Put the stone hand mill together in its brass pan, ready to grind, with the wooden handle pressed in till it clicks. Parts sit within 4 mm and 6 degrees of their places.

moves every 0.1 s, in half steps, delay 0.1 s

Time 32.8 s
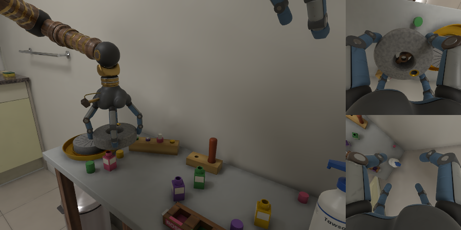C520 R564487346543587526569487429120t500430679i570500679m500570679r430500679e449440383 L442583433500600500403500476150t500586680i585501679m500417679r415501679e354482481

L423490567e402450482
L421490569e405446478
L421490569e411446473
L421492567e420448470
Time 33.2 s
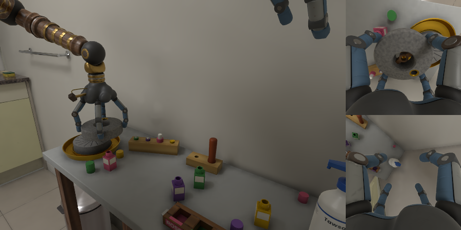C520 R564487346543587526569487429120t500430679i570500679m500570679r430500679e449440383 L424583449501600500403500476150t500586680i585501679m500417679r415501679e332471476

L426494562e428454469
L434498557e443462472
L452504539t500477499m501536497r539501496
L472508523
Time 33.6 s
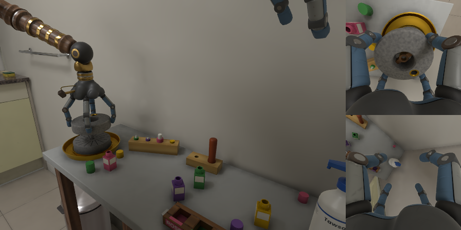C520 R564487346543587526569487429120t500430679i570500679m500570679r430500679e449440384 L409585462500600500403500476150t500587680i585501679m500417679r415501679e319464470

L489500507
L498494500
hold
hold
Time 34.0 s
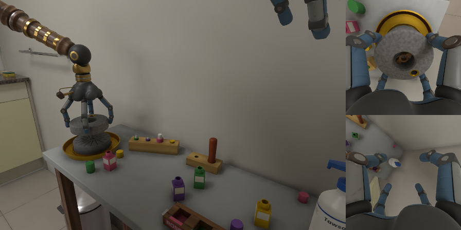C520 R565487346543587526569487429120t500430679i570500679m500570679r430500679e449440384 L409586463500600500403500476150t500587680i585501679m500417679r415501679e318464469

hold
hold
L500500498
L500510498500500502500
L502516498
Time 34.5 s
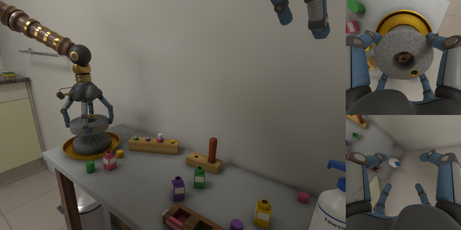C520 R564487346543587526569487429120t500430679i570500679m500570679r430500679e449440384 L409587463500600500403500476150t500587680i585501679m500417679r415501679e319466469

L502516498
L500520498i460501496
L498524496
L497524494
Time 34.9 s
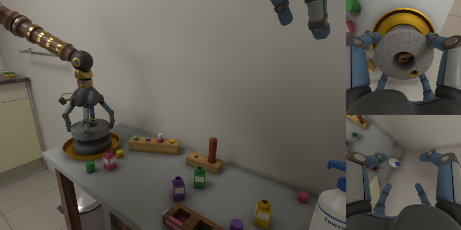C520 R564487346543587526569487429120t500430679i570500679m500570679r430500679e449440384 L409594464499600500403499476150t500587680i585502679m500417679r415501679e320471470

L500518496
L502512496
L500506496
L498498498
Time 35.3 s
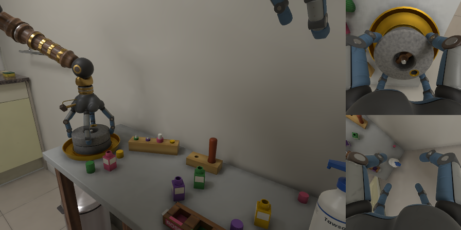C520 R564487346543587526569487429120t500430679i570500679m500570679r430500679e449440384 L409599463499600500403499476150t500587680i585502679m500417679r415501679e321474469

L498498498
Lr539502497
hold
L500504498t500484501i470500499m500527499r529501499
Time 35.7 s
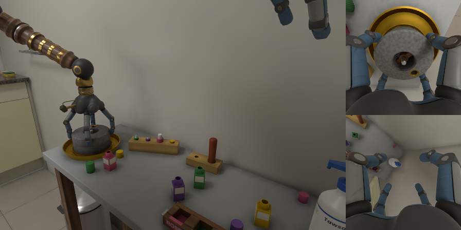C520 R564487345543587526569487429120t500430679i570500679m500570679r430500679e449440384 L409599463499600500403499476150t500587679i585502679m500417679r415502679e320474469

L500502496t500494501i490500501m500509501r510500501
L498498496t500501500i501500500m500499500r499500500
Li501500500m500499500
L498498498t500501500i501500500m500498500r499500500
Lt500502500i502500500m500498500r498500500
Lt500505500i505500500m500494500r495500500
Lt500508500i510499500m500490500r490499500
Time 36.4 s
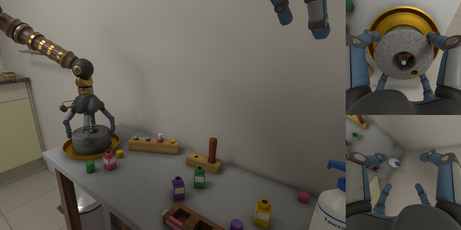C520 R564487346543587526569487429120t500430679i570500679m500570679r430500679e449440384 L409599463499600500403499476159t500591680i589502679m500413679r411502679e320474469

L500494496t500506500i507499500r493499500
L500478496i504499500
L502462496502500500500t500491499i497499499m500502499r502499499e498472504
L513454491512502495500t500485499i491499500m500508499r508499499e498476502
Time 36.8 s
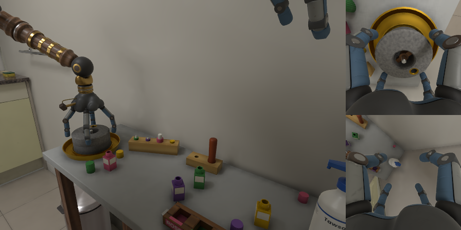C520 R564487346543587526569487429120t500430679i570500679m500570679r430500679e449440384 L409595463499600501403499476170t500595680i595501679m500405679r405501679e320471469

L531454485521504490500i488499500m500510500r511499500
L554462476527504485500t500493500i487500500m500512500r512500500
L573472468528502483500i488500500m500512500r513500500
L589480462528502479500t500498500i488500500m500511500r512500500
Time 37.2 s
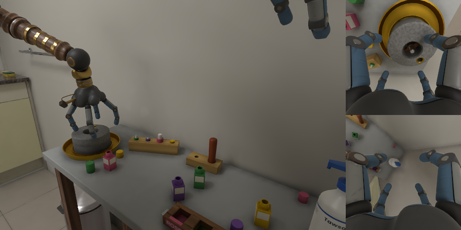C520 R564487345543587526569487429120t500430679i570500679m500570679r430500679e449440383 L420587460510598519403513480143t500582679i580500679m500419679r419500679e322475470

L598484461524504477500t500496500i488500500m500512500r512500500
L600486461520504476500t500493500i488500500m500512500r512500500
L600488461518504476500t500491500i488500500m500512500r512500500
L598488461513506474500t500491500i488500500m500512500r512500500e557566502
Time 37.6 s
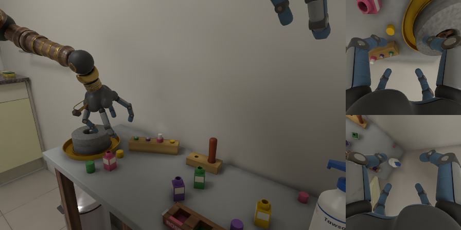C520 R564487346543587526569487429120t500430679i570500679m500570679r430500679e449440384 L443584453526591533407532485122t500575679i566500679m500433679r433500679e333493471

L598490461511506475500t500490500i488500500m500512500r512500500
L599490463506506479500t500488500i488500500m500512500r512500500
L601490463498508484500t500488500i488500500m500512500r512500500
L603488465495508488500t500488500i488500500m500512500r512500500
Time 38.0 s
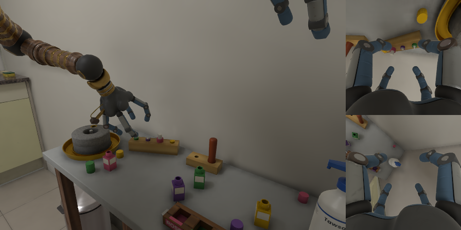C520 R564487345543587526569487429120t500430679i570500679m500570679r430500679e449440384 L465581445541584534412547491094t500561679i552500679m500447679r448500679e347505472

L603488465493508491500t500488500i488500500m500512500r512500500e587524509
L603488465492506497500t500488500i488500500m500513500r512500500
L601488465490506503500t500488500i489500500m500512500r512500500
L603488465487506509500t500488500i495500500m500506500r505500500
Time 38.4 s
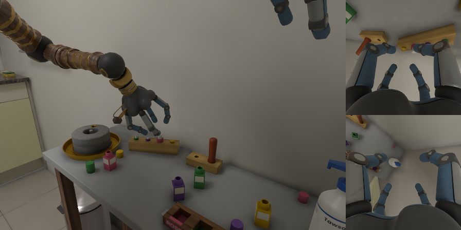C520 R564487346543587526569487429120t500430679i570500679m500570679r430500679e449440384 L488579438544586527412547492065t500546679i538500679m500462679r462500679e370510473

L603486465486504516500t500488500i496500500m500505500r505500500e633488504
L603486465486504520500t500495498i490500497m500510497r510500497
L605486465488504521500t500499500i498500500m500502500r502500500
L605486465488502521500t500497500i497500499m500504499r503500499
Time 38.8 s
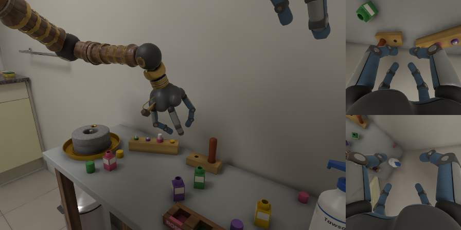C520 R564487346543587526569487429120t500430679i570500679m500570679r430500679e448440384 L511577431531594516406533490047t500536678i530500678m500470678r470500678e400507472

L603488465490502523500t500490497i490500495m500510495r510500495e641474465
L599492467493502525500t500498501i502500501m500497501r497500501e642468455
L589496468495500525500t500501501i505500502r495500502e629470448
L562502475496500519500t500504502m500492503
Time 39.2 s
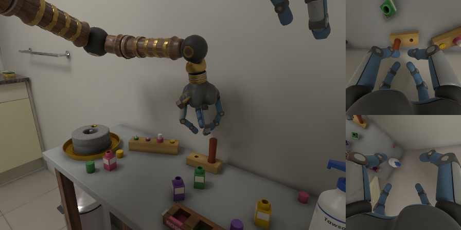C520 R565487345543587526569487429120t500430679i570500679m500570679r430500679e448440384 L532576424512599510401513489043t500532679i530500678m500469678r469500678e430501463

L533506486497502512500
L512502495
hold
hold
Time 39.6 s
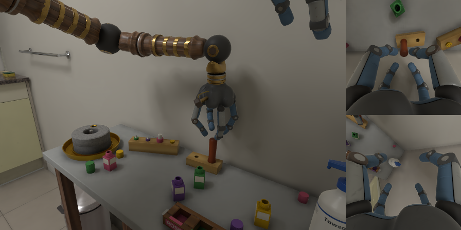C520 R564487345543587526569487429120t500430679i570500679m500570679r430500679e448440383 L537577422506599508401507490048t500534679i534500679m500466679r466500679e437500459

hold
L500516500
L500534502
L500548500
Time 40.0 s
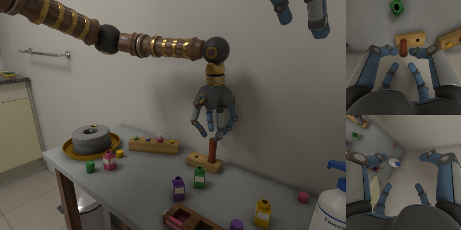C520 R564487345543587526569487429120t500430679i570500679m500570679r430500679e448440383 L537581422506599508401507490048t500534679i534500679m500466679r466500679e437502458

L500550498t500497500i497500500m500503500r503500500e503520488
L498544496t500495500i495500500m500505500r505500500e503516488
L498534498t500495500i495500500m500505500r505500500e503514490
L498520496t500495500i495500500m500505500r505500500
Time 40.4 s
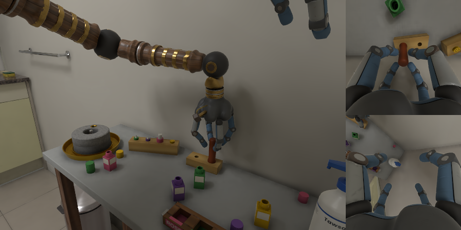C520 R564487345543587526569487429120t500430679i570500679m500570679r430500679e448440384 L537592423506599508401507490039t500529679i529500679m500471679r471500679e437506456

Lt500495500i495500500m500505500r505500500
Lt500495500i495500500m500505500r505500500
Lt500495500i495500500m500505500r506500500
Lt500495500i495500500m500505500r506500500
